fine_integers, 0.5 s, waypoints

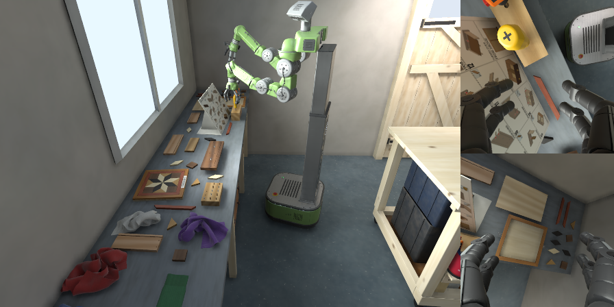R 704 -299 1239, 47 -8 -88, 54 -76 35, 122, tips 19 -69 147, 18 69 146, -18 69 147, -18 -69 147. L 532 46 1007, 3 -1 -100, -97 23 -3, 70, tips 19 43 146, 18 -43 146, -18 -43 146, -18 43 147. Base. Camera -271 1882 1729, 36 -78 -51, -92 -39 -5
70360,-29884,123857,26756,9442,6259,12248,1871,-6941,14715,1842,6907,14645,-1842,6925,14699,-1842,-6897,14656,53239,4579,100693,-19432,24514,-396,6985,1872,4308,14630,1842,-4277,14628,-1842,-4279,14649,-1842,4294,14653,0,0,0

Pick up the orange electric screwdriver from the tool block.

70316,-29972,123873,26757,9447,6260,12210,1867,-6891,14715,1842,6907,14683,-1842,6918,14705,-1842,-6903,14590,57017,-9859,106872,-16763,26529,-104,7029,1871,4324,14630,1842,-4309,14629,-1842,-4312,14650,-1842,4328,14654,-2,-1,-2
